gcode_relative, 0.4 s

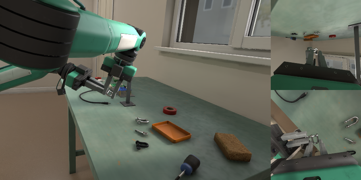R 670 -197 117, -23 23 -95, 67 -67 -32, 23. L 665 -154 123, 66 -66 -36, 75 64 19, 16. Camera 356 -724 301, 61 75 -26, 78 -62 8

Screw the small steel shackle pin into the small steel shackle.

T1 G91 G1 X-0.4 Y-0.3 Z-0.2 A0.0 B0.0 C0.0 S0.0
T2 G91 G1 X-0.7 Y0.2 Z-0.3 A-5.4 B5.6 C2.7 S0.0
